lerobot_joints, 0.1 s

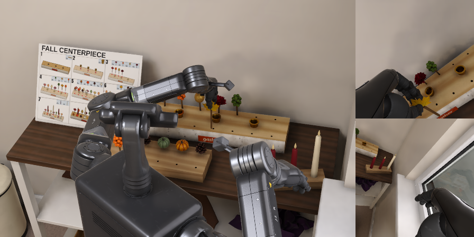R joints 46 127 23 131 136 -85 45, 187 -262 460, 0 0 -100, 100 0 0, 96, tips 15 -12 123, 21 106 124, 4 106 125, -13 107 122, -28 104 102. L joints 71 47 -56 99 37 -95 66, 572 311 204, 7 5 -100, -86 -50 -8, 0, tips 16 -37 124, 24 -53 126, 7 -52 126, -10 -43 56, -22 -42 51. Torso joints 288. Base. Camera -560 -802 1446, 51 58 -63, 72 -69 -6
{"right_j1.pos": 45.7, "right_j2.pos": 127.0, "right_j3.pos": 22.9, "right_j4.pos": 130.9, "right_j5.pos": 136.3, "right_j6.pos": -85.2, "right_j7.pos": 44.7, "right_grip.pos": 100, "right_thumb_x.pos": 15.0, "right_thumb_y.pos": -12.1, "right_thumb_z.pos": 123.1, "right_index_x.pos": 21.1, "right_index_y.pos": 105.7, "right_index_z.pos": 124.2, "right_middle_x.pos": 3.9, "right_middle_y.pos": 106.3, "right_middle_z.pos": 125.3, "right_ring_x.pos": -12.5, "right_ring_y.pos": 106.7, "right_ring_z.pos": 121.6, "right_little_x.pos": -28.2, "right_little_y.pos": 104.4, "right_little_z.pos": 102.2, "left_j1.pos": 71.1, "left_j2.pos": 47.1, "left_j3.pos": -55.6, "left_j4.pos": 98.8, "left_j5.pos": 37.3, "left_j6.pos": -95.5, "left_j7.pos": 65.7, "left_grip.pos": 0, "left_thumb_x.pos": 15.6, "left_thumb_y.pos": -36.9, "left_thumb_z.pos": 124.3, "left_index_x.pos": 24.2, "left_index_y.pos": -53.1, "left_index_z.pos": 125.8, "left_middle_x.pos": 6.8, "left_middle_y.pos": -51.8, "left_middle_z.pos": 125.7, "left_ring_x.pos": -9.8, "left_ring_y.pos": -43.1, "left_ring_z.pos": 55.8, "left_little_x.pos": -21.8, "left_little_y.pos": -41.7, "left_little_z.pos": 50.8, "t1.pos": 287.5, "forward.pos": 0.0, "left.pos": 0.0, "turn_left.pos": 0.0}

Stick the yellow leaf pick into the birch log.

{"right_j1.pos": 45.7, "right_j2.pos": 127.0, "right_j3.pos": 22.9, "right_j4.pos": 130.8, "right_j5.pos": 136.3, "right_j6.pos": -85.2, "right_j7.pos": 44.6, "right_grip.pos": 100, "right_thumb_x.pos": 14.9, "right_thumb_y.pos": -12.0, "right_thumb_z.pos": 123.1, "right_index_x.pos": 21.1, "right_index_y.pos": 105.6, "right_index_z.pos": 124.3, "right_middle_x.pos": 3.9, "right_middle_y.pos": 106.3, "right_middle_z.pos": 125.3, "right_ring_x.pos": -12.6, "right_ring_y.pos": 106.7, "right_ring_z.pos": 121.6, "right_little_x.pos": -28.2, "right_little_y.pos": 104.3, "right_little_z.pos": 102.2, "left_j1.pos": 74.1, "left_j2.pos": 38.1, "left_j3.pos": -57.5, "left_j4.pos": 83.7, "left_j5.pos": 33.4, "left_j6.pos": -90.0, "left_j7.pos": 62.1, "left_grip.pos": 0, "left_thumb_x.pos": 17.1, "left_thumb_y.pos": -48.9, "left_thumb_z.pos": 120.4, "left_index_x.pos": 22.6, "left_index_y.pos": -47.7, "left_index_z.pos": 123.7, "left_middle_x.pos": 6.0, "left_middle_y.pos": -45.6, "left_middle_z.pos": 122.5, "left_ring_x.pos": -9.9, "left_ring_y.pos": -43.3, "left_ring_z.pos": 55.7, "left_little_x.pos": -21.5, "left_little_y.pos": -41.7, "left_little_z.pos": 50.7, "t1.pos": 287.5, "forward.pos": 0.0, "left.pos": 0.2, "turn_left.pos": 0.0}
